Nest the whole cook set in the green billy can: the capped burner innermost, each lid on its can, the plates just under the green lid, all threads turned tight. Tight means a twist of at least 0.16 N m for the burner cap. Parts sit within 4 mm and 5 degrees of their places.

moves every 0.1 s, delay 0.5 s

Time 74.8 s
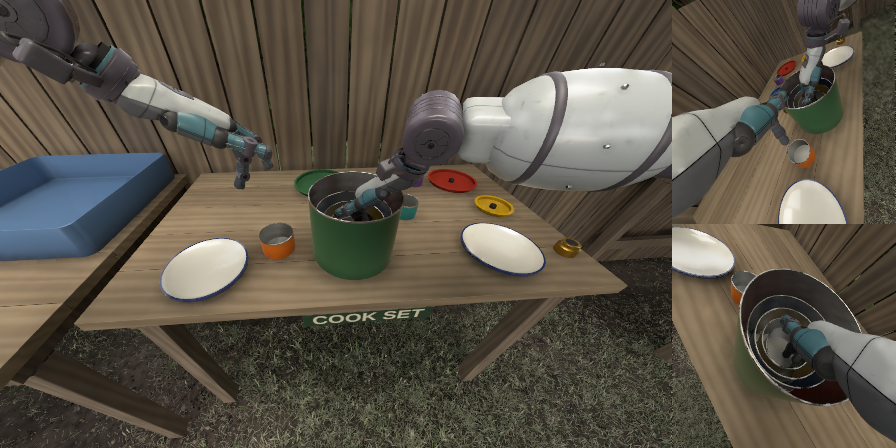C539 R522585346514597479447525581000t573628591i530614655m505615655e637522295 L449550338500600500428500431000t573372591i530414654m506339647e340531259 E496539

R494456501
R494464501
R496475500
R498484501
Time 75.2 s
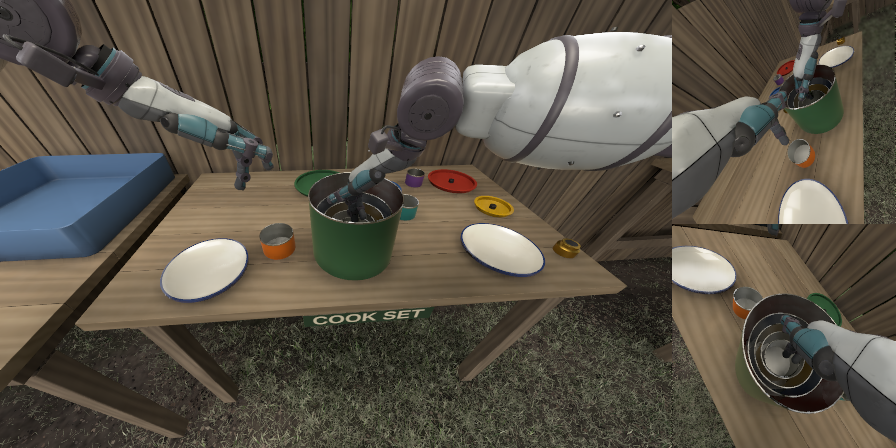C539 R518571346514597479447525581000t573628591i530614655m505615655e634517297 L449550338500600500428500431000t573372591i530414654m506339647e340531259 E496539

R500492500
R500496500
R500498500
hold
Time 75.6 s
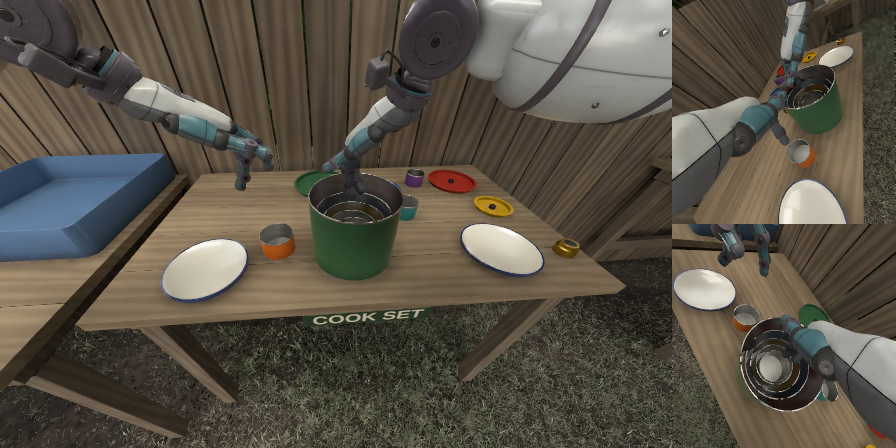C539 R516555346514597479447525581000t573628591i530614655m505615655e631509297 L449550338500600500428500431000t573372591i530414654m506339647e340531259 E496539

hold
hold
R505502503502500502500e508509496
R511505506506500504500
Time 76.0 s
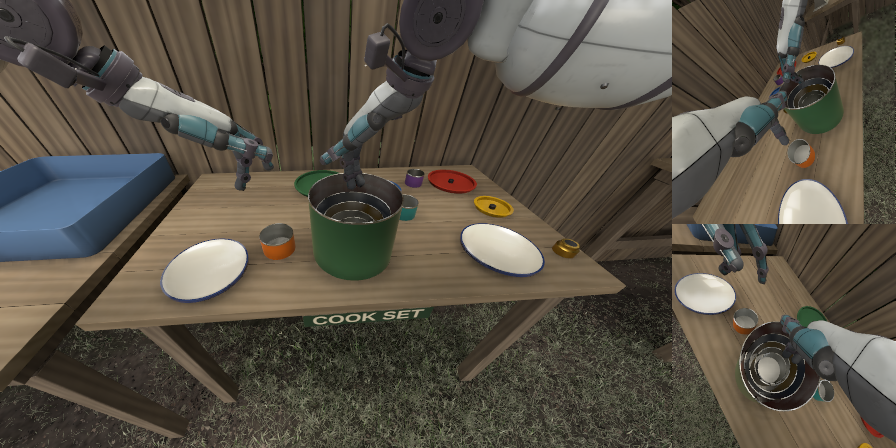C539 R516553346514597479447526581000t573628591i530614655m505615655e631507297 L449550338500600500428500431000t573372591i530414654m506339647e340531259 E496539

R520508510509501506500
R524511512512501508500
R522521511511500508500
R517531509509500506500e524526479
R509536506505500504500e515525488
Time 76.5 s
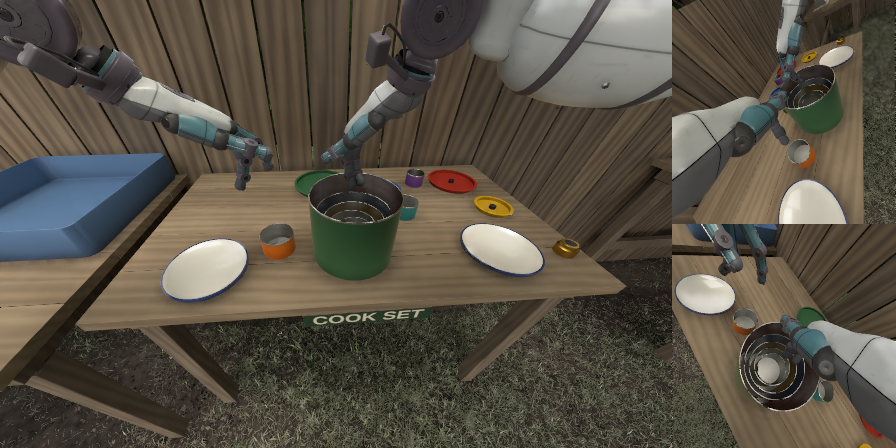C539 R517553347512597481446523581000t573628591i530614655m505615655e634510295 L449550338500600500428500431000t573372591i530414654m506339647e341531259 E496539

R503535502e507517495
R500526500e501510500
R499516499
R500509499
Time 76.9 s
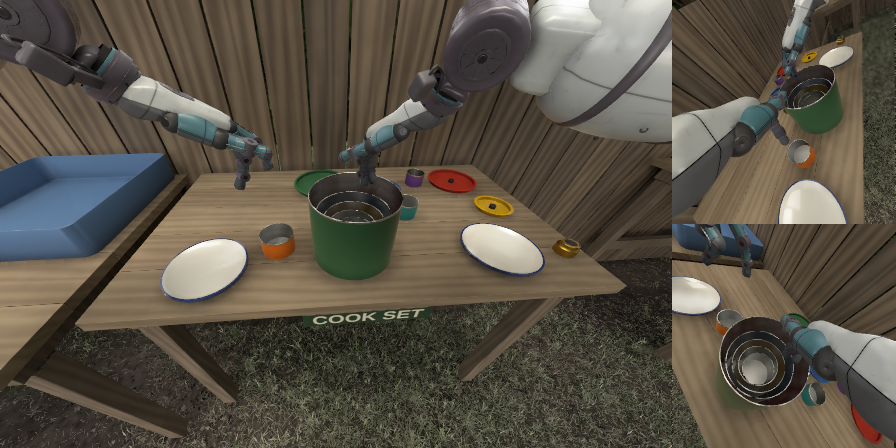C539 R526560353502600497445504584000t573628591i530614655m505615655e645519285 L449550338500600500428500431000t573372591i530414654m506339647e340531259 E496539

R500505500
R500503500
hold
hold
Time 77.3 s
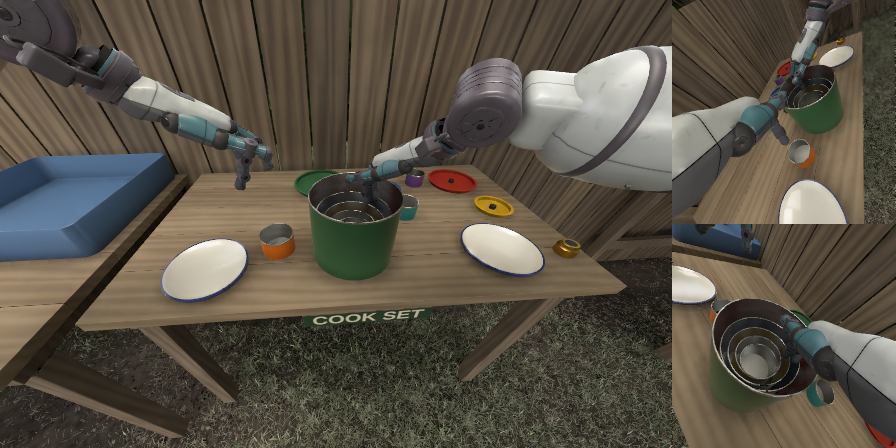C539 R527573353500600499445501584000t573628591i530614655m505615655e647524283 L449550338500600500428500431000t573372591i530414654m506339647e340531259 E496539

R500500500
hold
hold
R502500502
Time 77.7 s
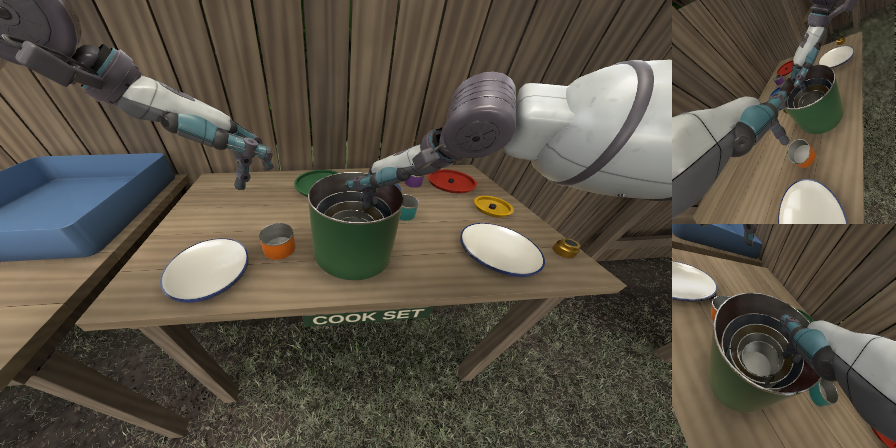C539 R527575353500600499445500584000t573628591i530614655m505615655e648525283 L449550338500600500428500431000t573372591i530414654m506339647e340531259 E496539

R504500503
R504500502
R502500502
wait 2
R500500500
hold
